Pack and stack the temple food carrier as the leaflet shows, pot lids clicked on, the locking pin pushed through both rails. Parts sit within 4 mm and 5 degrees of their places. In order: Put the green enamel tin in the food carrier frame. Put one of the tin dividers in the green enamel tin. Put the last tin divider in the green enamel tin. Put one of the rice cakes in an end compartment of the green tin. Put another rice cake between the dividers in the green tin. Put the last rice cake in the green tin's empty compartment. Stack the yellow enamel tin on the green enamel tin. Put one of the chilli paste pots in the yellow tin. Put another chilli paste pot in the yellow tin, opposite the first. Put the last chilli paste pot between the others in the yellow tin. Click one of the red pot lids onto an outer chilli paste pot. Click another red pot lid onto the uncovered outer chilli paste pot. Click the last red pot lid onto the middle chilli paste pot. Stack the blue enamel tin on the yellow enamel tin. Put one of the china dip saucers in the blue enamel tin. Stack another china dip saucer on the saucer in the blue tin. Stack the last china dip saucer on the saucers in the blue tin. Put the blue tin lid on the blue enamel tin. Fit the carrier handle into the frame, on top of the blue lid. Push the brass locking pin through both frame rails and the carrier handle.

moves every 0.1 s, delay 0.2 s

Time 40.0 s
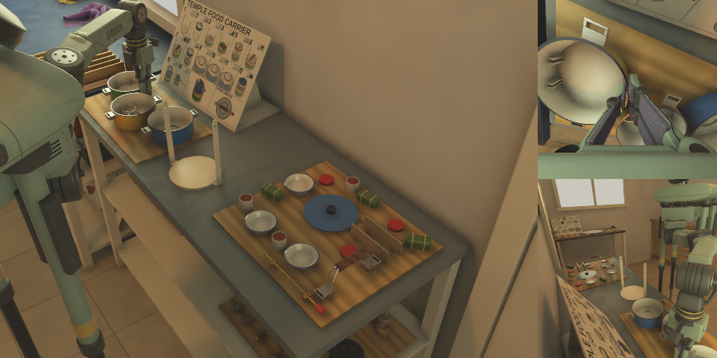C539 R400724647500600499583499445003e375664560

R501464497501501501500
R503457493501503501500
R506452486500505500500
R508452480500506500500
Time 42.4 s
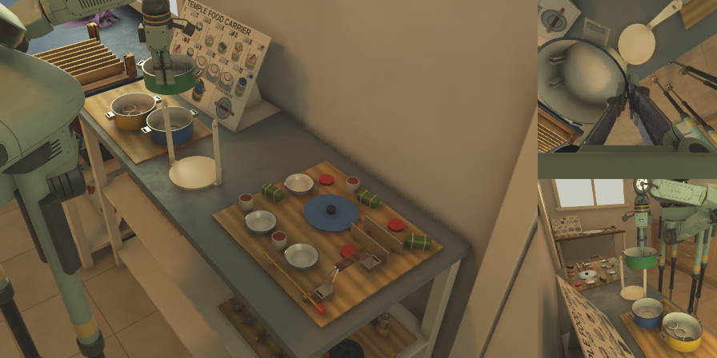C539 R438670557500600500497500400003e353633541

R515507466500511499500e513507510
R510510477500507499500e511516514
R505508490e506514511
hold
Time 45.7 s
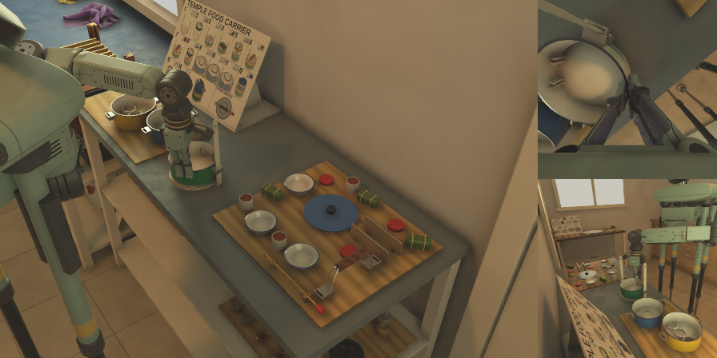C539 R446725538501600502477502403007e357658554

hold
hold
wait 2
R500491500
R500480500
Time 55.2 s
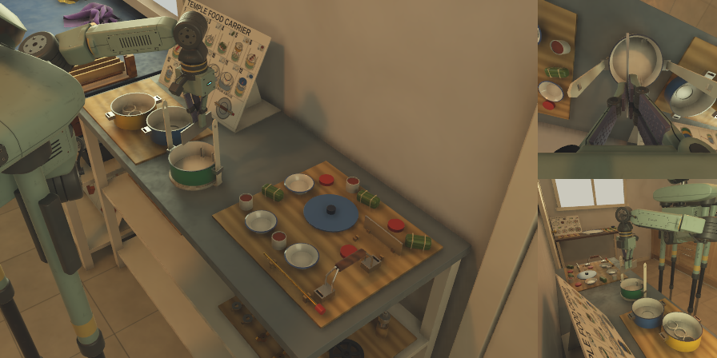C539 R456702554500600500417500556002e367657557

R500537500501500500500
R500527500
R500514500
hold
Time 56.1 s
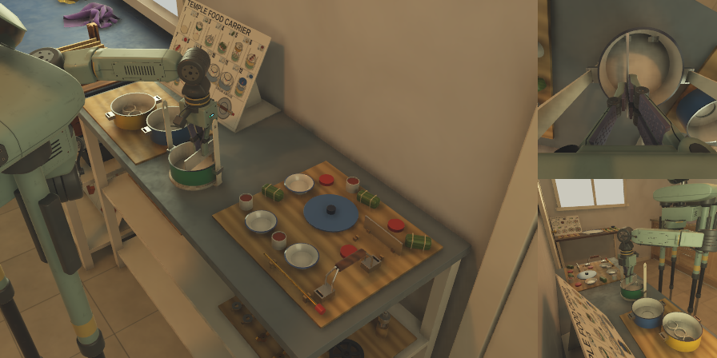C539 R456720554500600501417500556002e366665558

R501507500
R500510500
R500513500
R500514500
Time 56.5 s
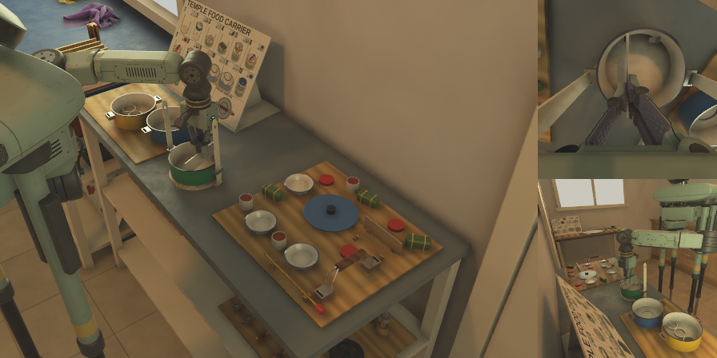C539 R456723554499600500417499556002e366667558

R500512500
R500507500
hold
hold
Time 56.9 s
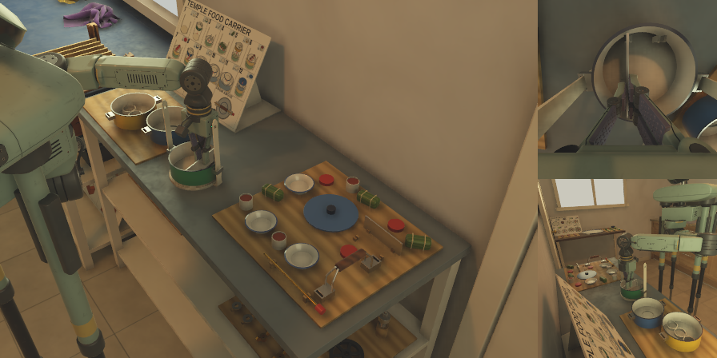C539 R456728554499600500417500556002e366669559

hold
R500500500500500500510
R500500500500500500509
hold
hold
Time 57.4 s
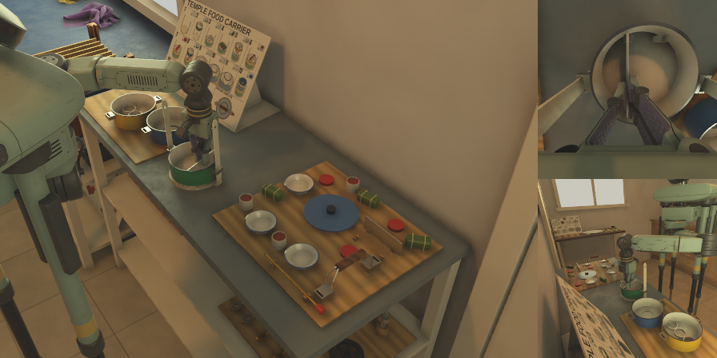C539 R456728554499600500417500556007e366669559

hold
hold
R500490500
R500479500
R500471500
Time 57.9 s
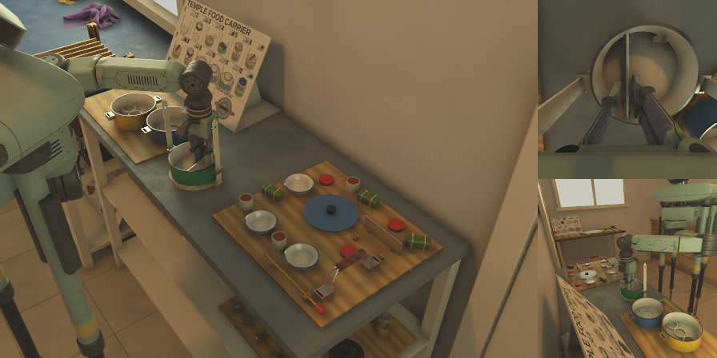C539 R456728554499600500417500556015e366668559

R500466500
R500458500
R500450500
R500447500
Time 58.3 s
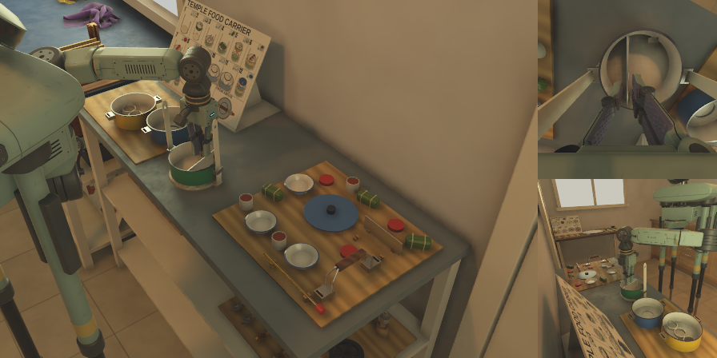C539 R456715554499600500417500556015e366661558

R500446500
R500446500500500500500
R500448500
R500459500
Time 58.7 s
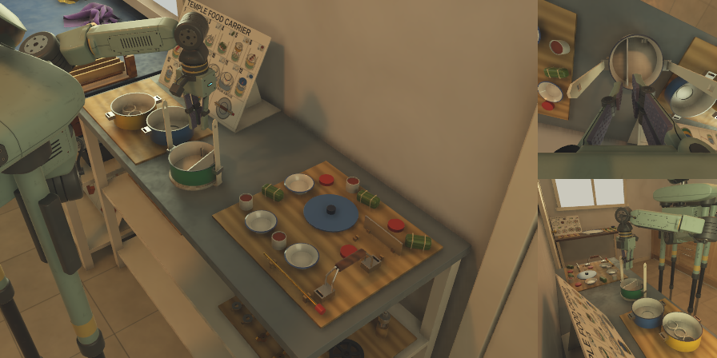C539 R456692554500600500417500556015e368650555

R500472500
R500485500
hold
hold
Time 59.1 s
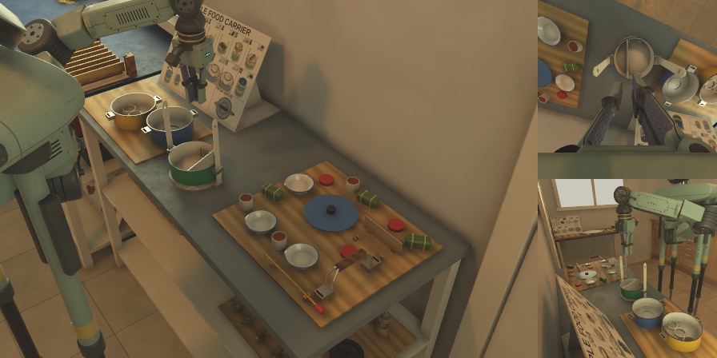C539 R456676554500600500417500556015e370644553

hold
hold
B500500499
B499496492
B498490478
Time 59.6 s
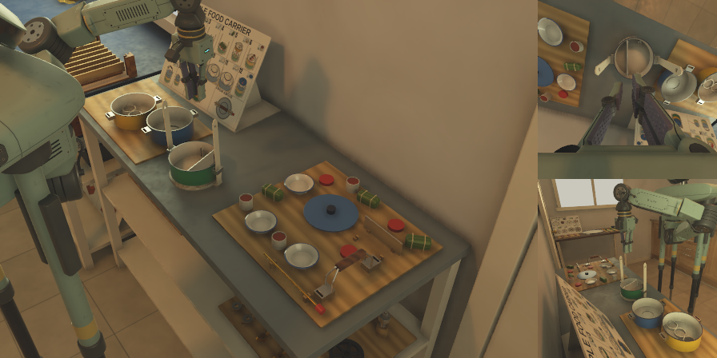C539 R456676554500600500417500556015e371644553

B497483462
B496478448
B494473438
B493471432
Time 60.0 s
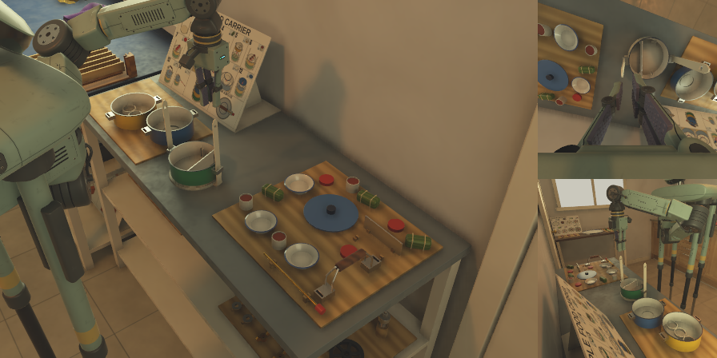C539 R473676540500600500423500564015e388644548

B493470431
B493471434
B494474439
R500499500 B495479451
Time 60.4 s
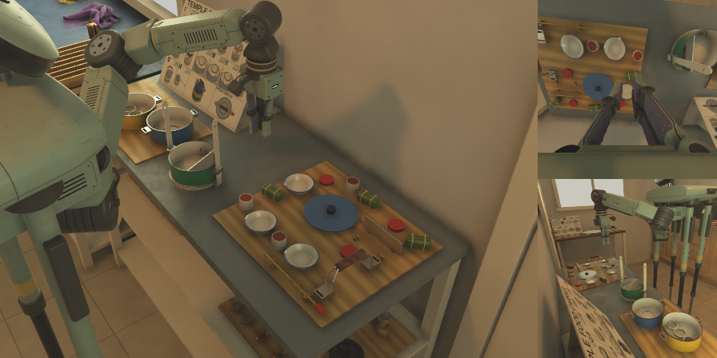C539 R504676506500600500437500578015e422644531

B497485463
B498491478
hold
hold
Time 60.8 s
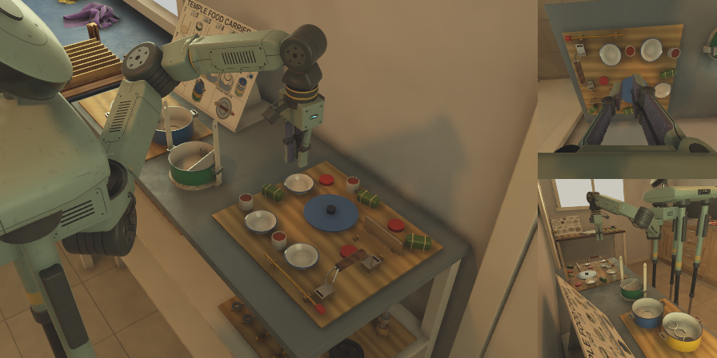C539 R518676484499600501446499584015e439644519

hold
hold
hold
R508508501500492500500
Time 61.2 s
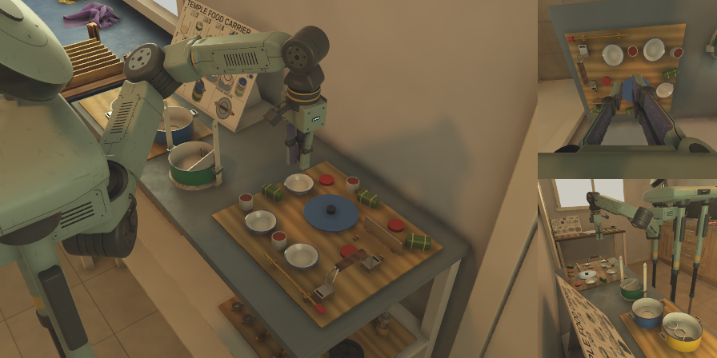C539 R517676485500600500446500584015e439644519

R518516501500482500500
R529525501500473500500
R536531501500467500500
R539535502500463500500
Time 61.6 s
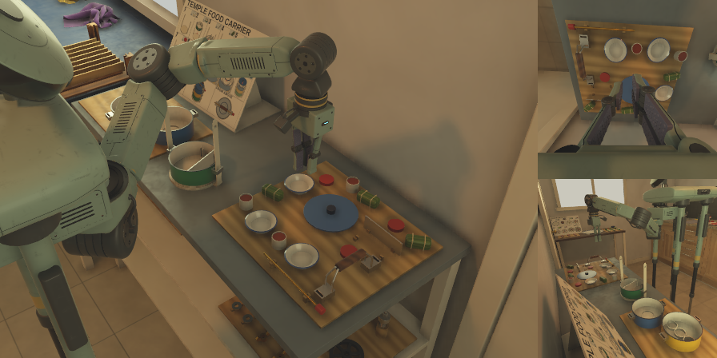C539 R524682485499600500429500570015e443644518

R540535502500461499500
R539534502500462499500
R540535501500462499500
R540536501501462499500
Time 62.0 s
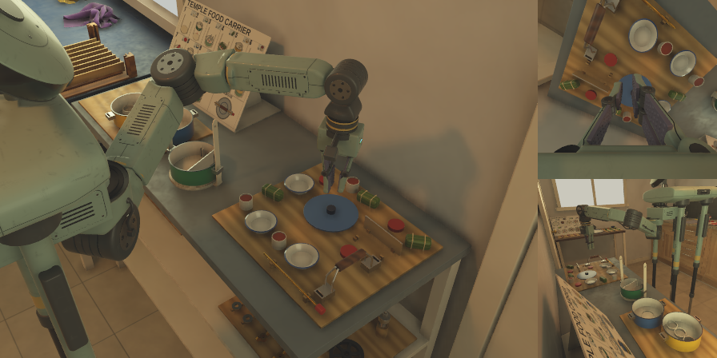C539 R540696486499600499403499523015e456646515

R540535502501462499500
R539534502501463499500
R537532501500464499500
R530527501500471499500
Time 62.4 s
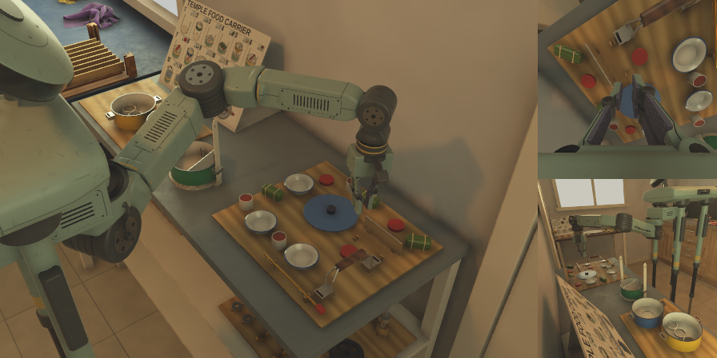C539 R557711487499600500405499469015e470651509

R521519501501479499500
R511510501501489499500
R504503500500496499500
hold
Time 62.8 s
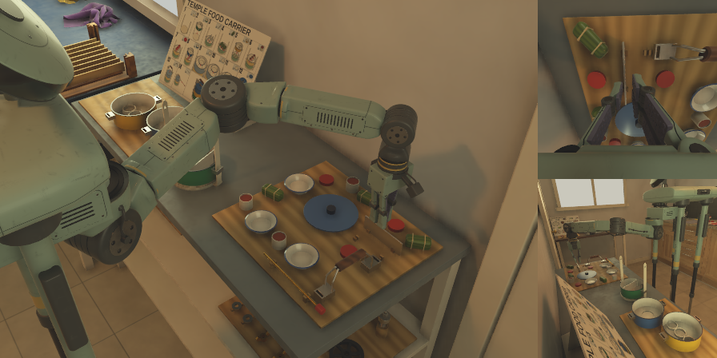C539 R566720487499600500420499440015e478656505

hold
hold
R502507499500501499500
R503515498
R502520498
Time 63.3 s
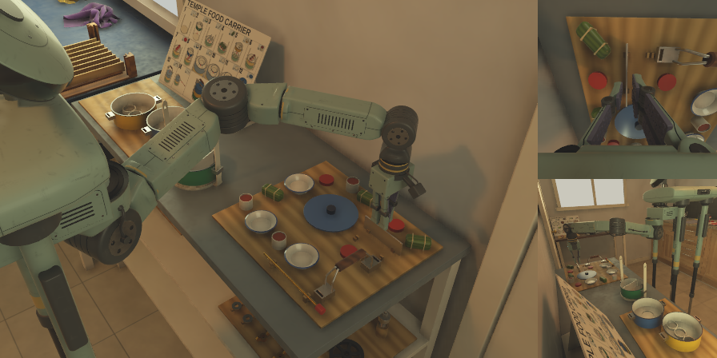C539 R567720488500600500420500440015e478656505

R501519499
R500515500
R500512500
R500507500
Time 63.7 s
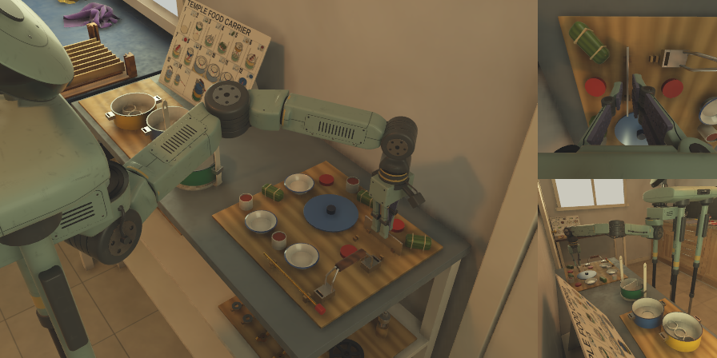C539 R567727487500600500420500440015e479660506

hold
hold
R500500500501500500485
hold
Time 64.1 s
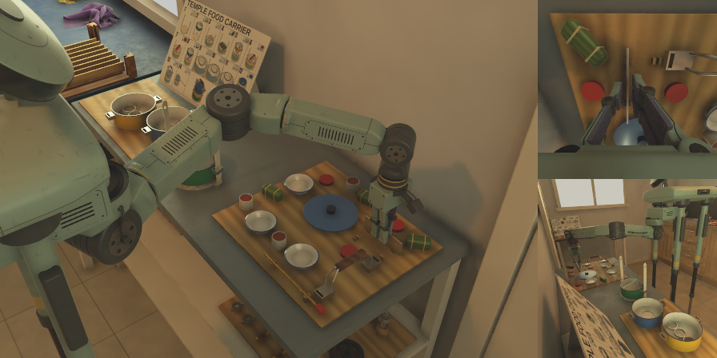C539 R567730487500600500420500440015e479661506

R500500500
hold
hold
hold
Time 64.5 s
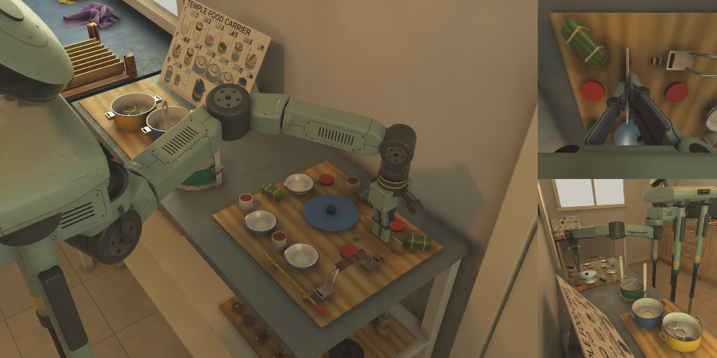C539 R567730487500600501420501440003e479661506

hold
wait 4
R499500501
hold
hold
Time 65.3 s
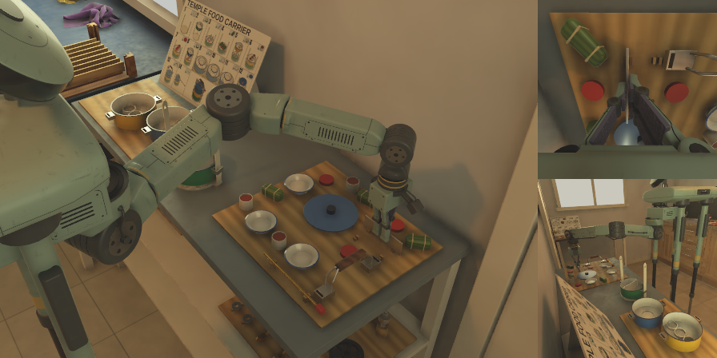C539 R567730487500600500420501440002e479661506

hold
R500491500
R500482500
R496474503500498500500
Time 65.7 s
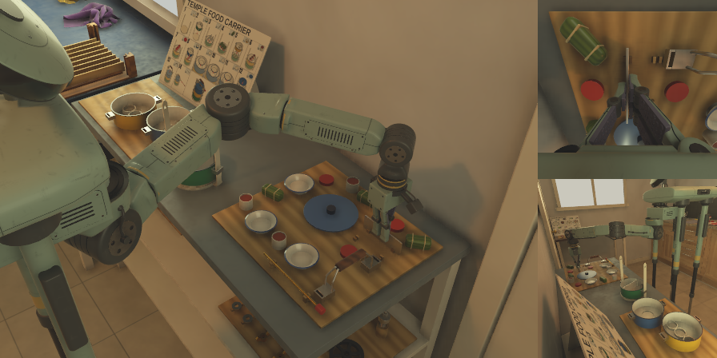C539 R567729487500600500420500441002e479660506

R490470506499496500500
R479468512499491500500
R469467518500486501500
R463470522500483501500
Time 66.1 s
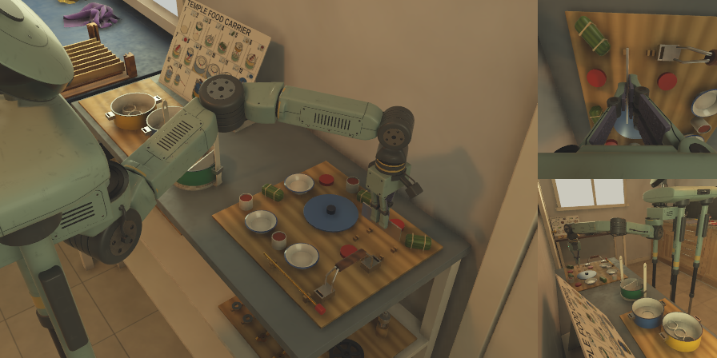C539 R563717490501600500424501435002e473653508

R461473523499482501500e461489517
R459476524499482501500e460494517
R459479525500481501500e458494515
R458480525500481501500e459498514
